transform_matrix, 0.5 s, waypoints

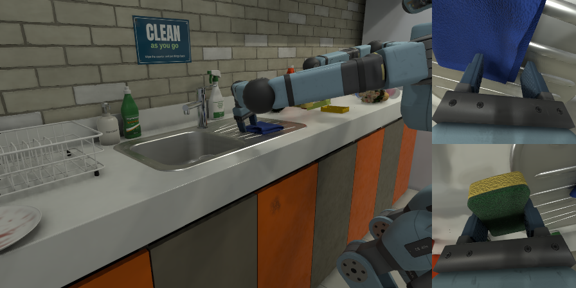R 612 -74 1024, 19 9 -98, 3 99 10, 55. L 688 237 947, -2 -28 -96, 7 96 -28, 60. Camera -126 1160 1228, 72 -64 -28, -67 -74 -4
right matrix: -0.981 0.033 0.193 0.612 0.051 0.995 0.090 -0.074 -0.189 0.098 -0.977 1.024; gripper: 0.055
left matrix: -0.997 0.070 -0.018 0.688 0.072 0.958 -0.279 0.237 -0.003 -0.280 -0.960 0.947; gripper: 0.060

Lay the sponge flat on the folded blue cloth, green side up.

right matrix: -0.981 0.033 0.193 0.612 0.051 0.995 0.090 -0.073 -0.189 0.098 -0.977 1.023; gripper: 0.054
left matrix: -0.997 0.070 -0.019 0.688 0.072 0.957 -0.280 0.229 -0.002 -0.281 -0.960 0.946
